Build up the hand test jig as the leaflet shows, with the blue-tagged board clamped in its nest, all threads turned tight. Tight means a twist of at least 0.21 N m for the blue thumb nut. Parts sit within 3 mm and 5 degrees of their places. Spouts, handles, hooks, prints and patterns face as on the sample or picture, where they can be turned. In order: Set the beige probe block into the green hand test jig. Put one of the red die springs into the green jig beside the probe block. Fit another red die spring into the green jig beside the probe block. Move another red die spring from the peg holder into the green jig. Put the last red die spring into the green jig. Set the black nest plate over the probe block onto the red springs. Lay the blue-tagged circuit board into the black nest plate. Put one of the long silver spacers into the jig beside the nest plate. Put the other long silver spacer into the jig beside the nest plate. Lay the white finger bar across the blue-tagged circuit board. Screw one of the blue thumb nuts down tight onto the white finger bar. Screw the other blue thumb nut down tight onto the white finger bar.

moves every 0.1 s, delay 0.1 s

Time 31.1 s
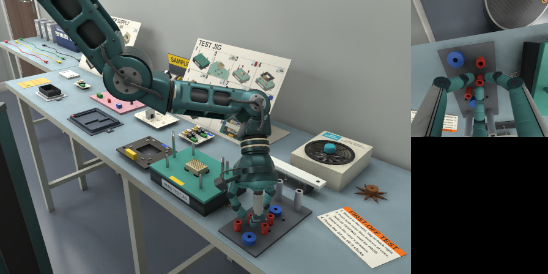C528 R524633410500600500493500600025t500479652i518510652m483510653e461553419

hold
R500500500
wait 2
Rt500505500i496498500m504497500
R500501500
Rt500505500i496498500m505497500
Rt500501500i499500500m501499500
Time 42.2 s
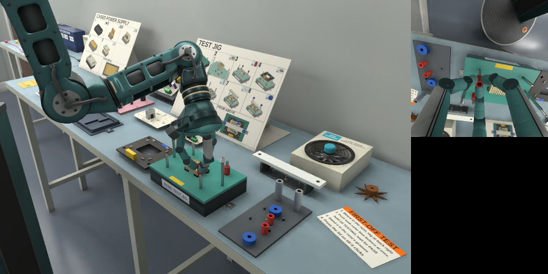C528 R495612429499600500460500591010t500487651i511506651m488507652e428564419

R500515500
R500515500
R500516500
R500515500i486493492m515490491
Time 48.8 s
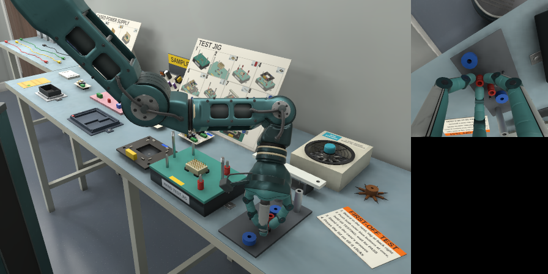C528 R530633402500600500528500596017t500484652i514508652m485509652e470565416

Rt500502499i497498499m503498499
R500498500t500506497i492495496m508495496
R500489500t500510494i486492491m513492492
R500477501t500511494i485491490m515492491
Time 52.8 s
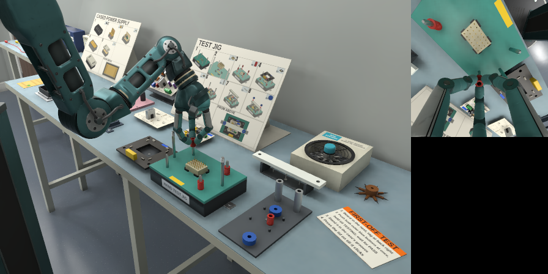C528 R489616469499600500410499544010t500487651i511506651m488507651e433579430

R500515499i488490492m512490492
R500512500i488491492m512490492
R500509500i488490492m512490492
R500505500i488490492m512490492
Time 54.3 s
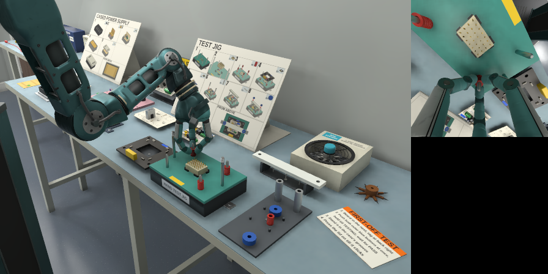C528 R489623469499600500410500544012t500486652i512507652m487507651e431580429

R500497500t500498500i501501500m499501500
R500489500t500498500i502501500m498501500
R501477499t500498500
R503461497500502500500t500498500i503502500
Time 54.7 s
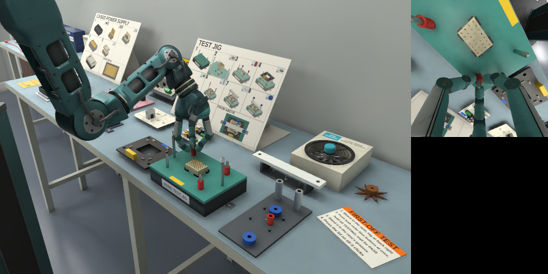C528 R489620469499600500410500544016t500484652i514508652m485508651e431579429

R507450493500506499500t500498500m498501500
R518451484500513498500t500498501i503501501m498501501
R530461473500519497500
R537481464501525497500t500498501
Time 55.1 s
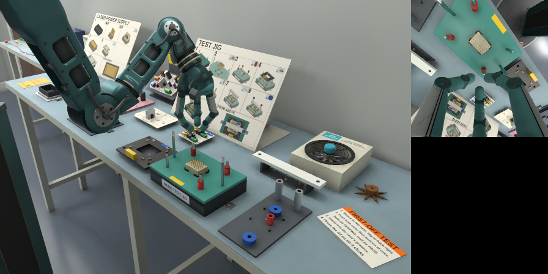C528 R494601465502600500416501555022t500481652i517510652m483510652e437578433

R538500460501528497500t500499500
R536512457500530498500
R534516457500531499500
R533517457501531499500
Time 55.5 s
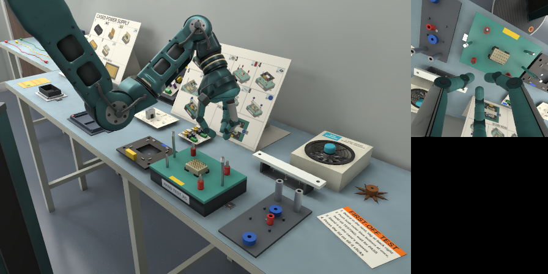C528 R509601448505600500444503583023t500480653i517510653m483510652e446575432

R533518457501531499500
R533518457501530499500
R532519457501531499500
R531519458501531500500
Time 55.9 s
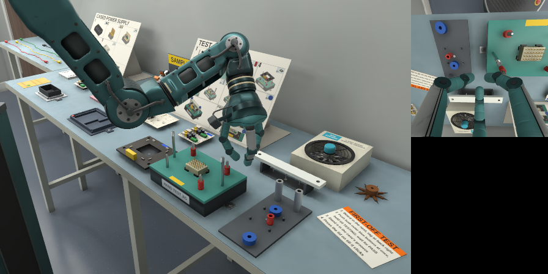C528 R523608430505600500485501599023t500480653i517510653m483510652e456572428

R528520459501532501500
R521524461501533503500
R513528465501532505500
R507527476500522504500
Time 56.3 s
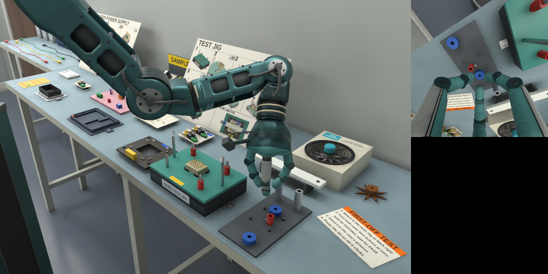C528 R533618414502600500530500595023t500480653i517510653m483510652e470564422

R503524488500510501500
R501515497
hold
R500500501499500500500
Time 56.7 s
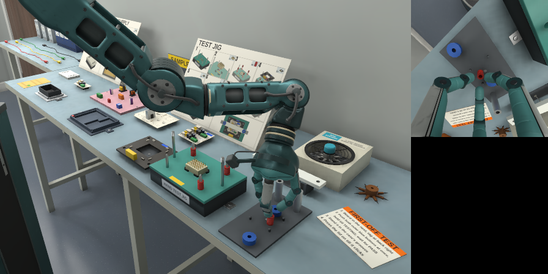C528 R534626409500600500544500590024t500480653i517510653m483510652e477558419

hold
hold
hold
hold
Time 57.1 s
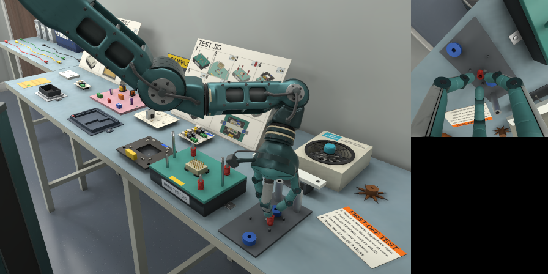C528 R534626409500600499544501590024t500480653i517510653m483510652e477558419

R500507500
R500514501
R501517501
R501514501
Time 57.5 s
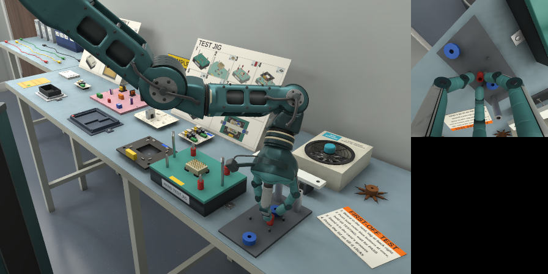C528 R534629409499600499544501590024t500480653i517510653m483510652e478557419

R501509500
hold
hold
hold
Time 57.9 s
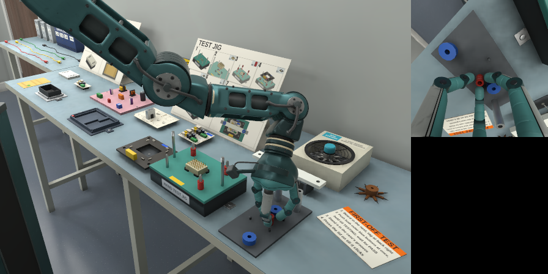C528 R534633410500600499544501590024t500480653i517510653m483510652e480556420

hold
Rt500503500i497498500m502499500
R500501500t500505500i495497500m504497500
Rt500505500
Rt500501499i498499499m501499499
Rt500504498i494497497m506497497
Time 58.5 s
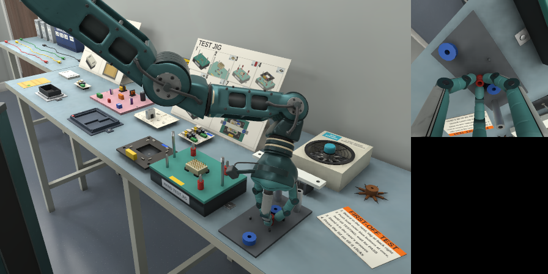C528 R534633409500600499544501590015t500484653i513508653m486508653e480556420

R501498500t500509496i488493494m511493494
R504488500501499498500t500513494i484491490m516491491
R508475500501497496500
R512459500500494494500
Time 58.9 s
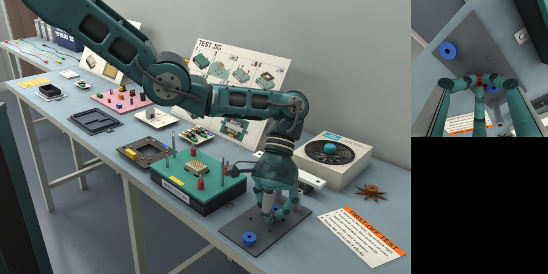C528 R535631410501600500543500590011t500487651i511507652m488507651e479556420

R514446501498490492500i485491491
R510439504497484492500
R502439507495479493500
R485451515493474496500
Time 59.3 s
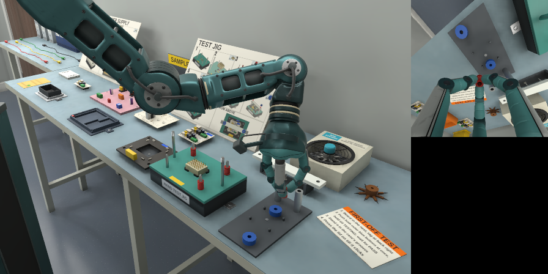C528 R540611410511599499530498595010t500487651i511506652m488507651e474561420

R470466522493471499500
R458485529494470502500
R452497532496471504500
R449505534498471506500
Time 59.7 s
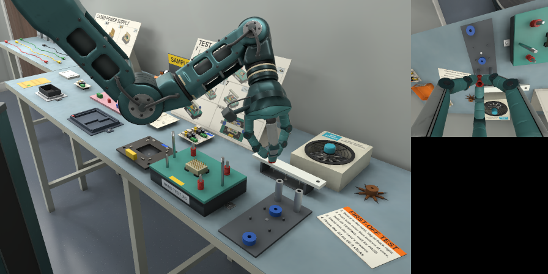C528 R531596418515599496493505600010t500487651i511506652m488507651e463569424

R449506533499472506500
R449507532499472506500
R448507532500472506500
R448507531500472506500
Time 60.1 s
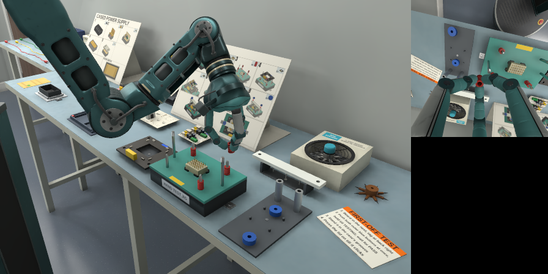C528 R510598432509600498454506589010t500487651i511506652m488507651e445577426

R448506530500472506500
R450506528500471506500
R453508527500470505500
R458512527500470503500
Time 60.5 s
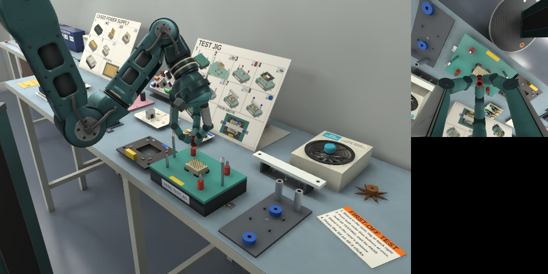C528 R488600444502600499423502563010t500487651i511506652m488507651e430581423

R464516525501472501500
R475521517501481501500
R487523509501490501500
R497516503
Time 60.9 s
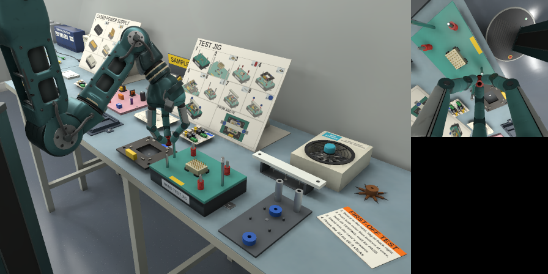C528 R473606453500600499405500531010t500487651i511506652m488507651e420582416

hold
hold
hold
hold
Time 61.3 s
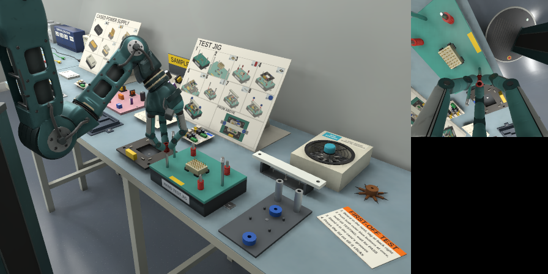C528 R473610454499600500404500528010t500487651i511506652m488507651e418582414

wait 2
R500502500
R499504499
R499509499
R500512499m514493492
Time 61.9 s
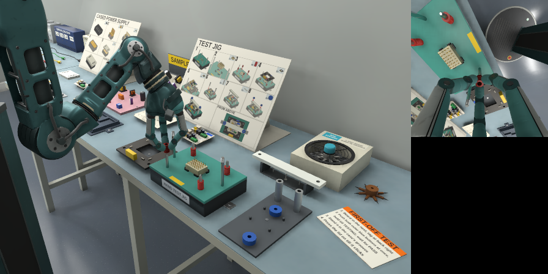C528 R473611454500600500404500528010t500487651i511506652m488507651e418582413

R500515499
R500515500
R500516500
R500515500
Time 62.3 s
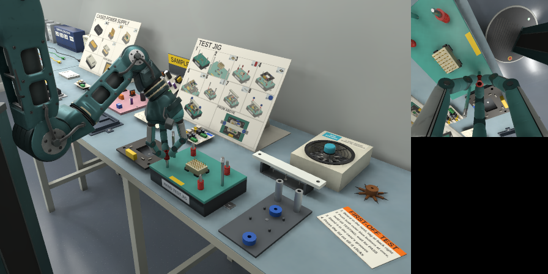C528 R472617454499600500404500528010t500487651i511506652m488507651e416582411

R500512500m514493492
R500509500m514493492
R499505500m514493492
Rm514493493
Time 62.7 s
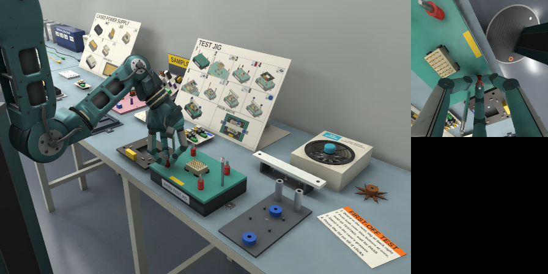C528 R473622454499600500404500528010t500487651i511506652m488507651e415582410

R500500500m514493493
Rm514493492
Rm515493492
Rm515493492
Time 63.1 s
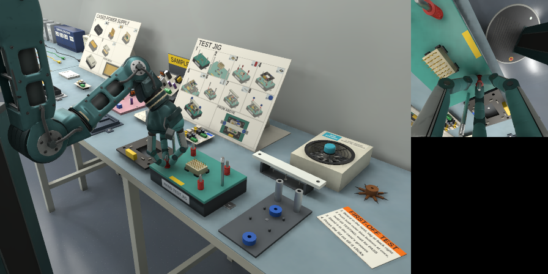C528 R472622454500600500404500528010t500487651i511507652m488507651e415582410

Rm515493492
Rm514494492
Rt500508496i488493493m511495494
R500499500t500503499i496498498m504498498
Rt500499500i501500500m499500500
R500499500t500499500
R500498500t500498500i501501500m499501500
R500489500t500498500i502501500m498501500
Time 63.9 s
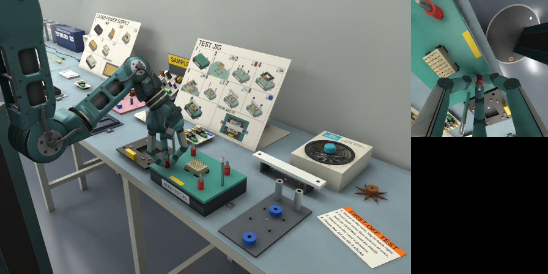C528 R472622454500600500404500528014t500485652i513508652m487508652e415582410

R499478501t500494500i506503500m495503500
R494464506t500492500i508505500m493504500
R487459513m494504500
R475473524t500496500
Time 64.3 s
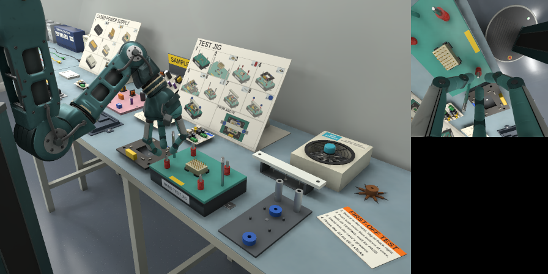C528 R471611455500600500404500528027t500478652i519511652m481511652e417582412

R466495533500501500500
R462513538
R463523538
R464529537501500500500
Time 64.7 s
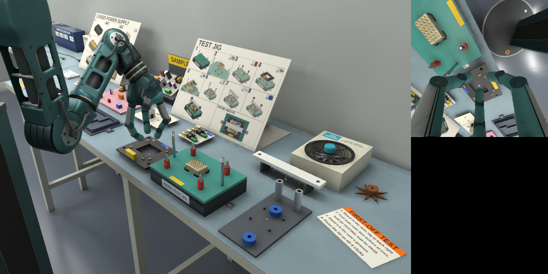C528 R458610469501600500404501529033t500475652i522512652m479512652e420582418

R467530533
R475528522501501501500
R485523511500502502500
R493514503
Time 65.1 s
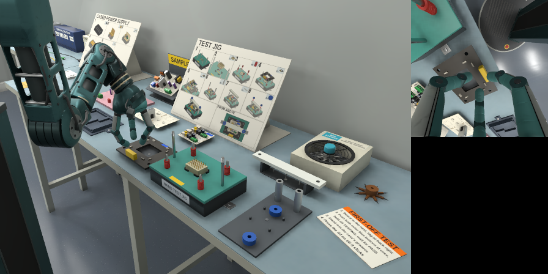C528 R446622480501600500404501529033t500475652i522513652m479512652e419582422

hold
R500501499500500500500
hold
hold
hold
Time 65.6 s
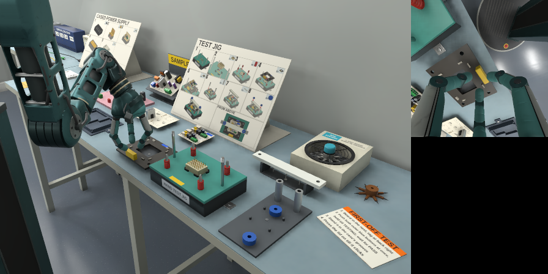C528 R445624480500600500405500531033t500475652i522513652m479512652e419582422

hold
R498507500
R497514501
R497517501
R499515500
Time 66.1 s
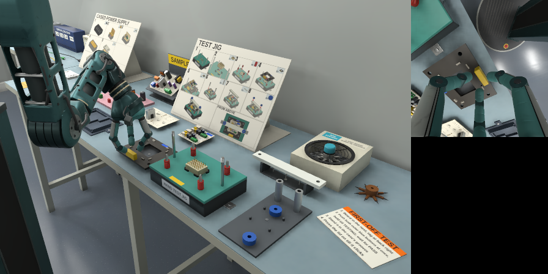C528 R444628480500600500405500530033t500475652i522513652m479512652e419582421

R500510500
hold
hold
hold
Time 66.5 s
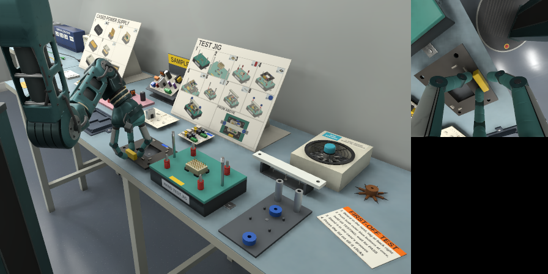C528 R444631480500600500405500530033t500475652i522513652m479512652e419582421

hold
Rt500504500i496498500m504498500
Rt500510500i491495500m509495500
Rt500502500i496498499m504498499
Rt500510496i486492493m513492493
Rt500516492i479488487m520488488
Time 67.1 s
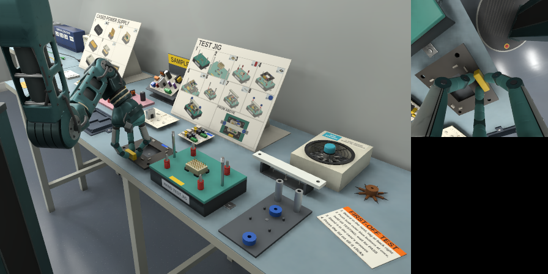C528 R444631480500600500405500530021t500481652i516509652m484509652e419582421

Ri479488488m520489489
R501494502501499500500t500513494i479488488m517490490
R502484505502498499500i478487487m516491490
R505470510504497498500t500510494i477487486m516491489
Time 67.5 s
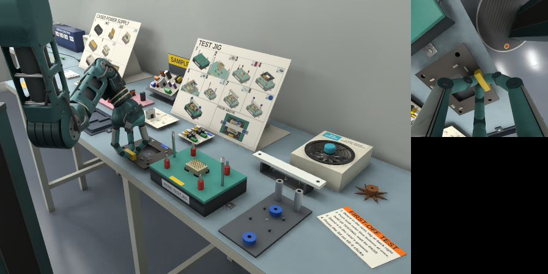C528 R444631481500600500405500530011t500488649i516509651m490506649e419582421

R509456514506495496500t500510494
R514446514506493494500t500512493i474485483m518489487
R518441511506493492500t500514491i471483480m521488484
R523439505505494491500
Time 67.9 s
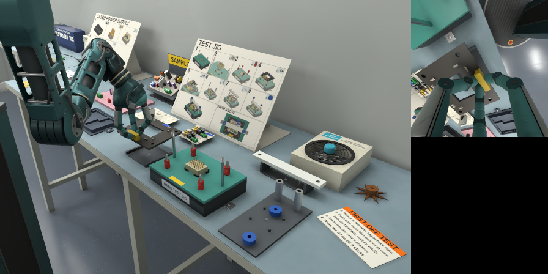C528 R448614486505600507403503524010t500489649i516509652m491505649e420581425

R529438499504496489500t500514491
R535441489501498488500
R539446478499499489500t500513492
R540458465497501492500
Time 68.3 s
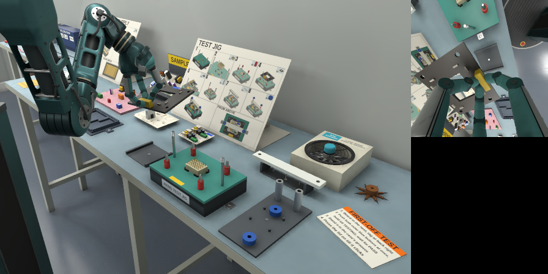C528 R459590486518598513403515518009t500491648i516509652m492505649e422580433

R538473455496504495500
R535487449495505499500
R531496448495505502500
R526505450496504505500
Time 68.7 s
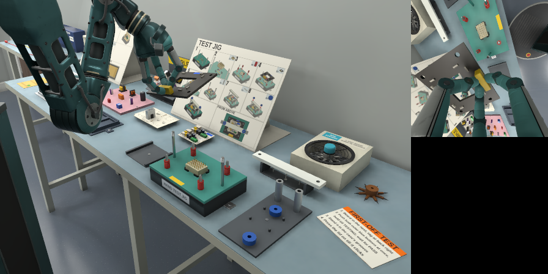C528 R475577469525597507405523520009t500491648i516509652m492505649e427579434

R521514452497504508500
R515526456498504509500
R508538463499504510500
R500548472499504510500
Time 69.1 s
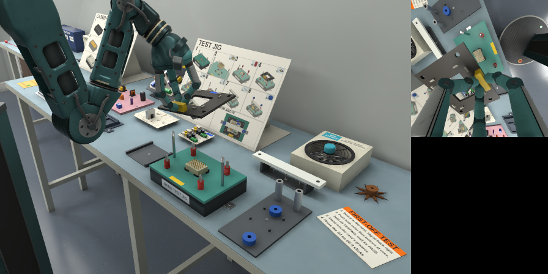C528 R484582449515599502404514525008t500491648i516509652m492504648e430580425

R492553481499504510500
R490548489499503508500
R493536495499502504500
R498521499
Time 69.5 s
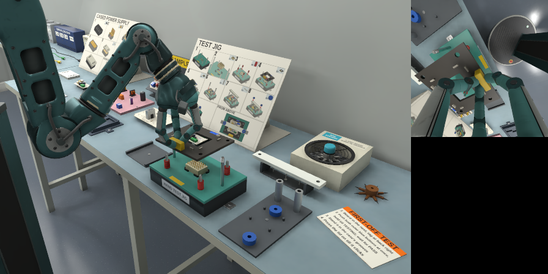C528 R482603440500600500405500530008t500491648i516509652m492504648e419582415

R500509500
hold
hold
hold
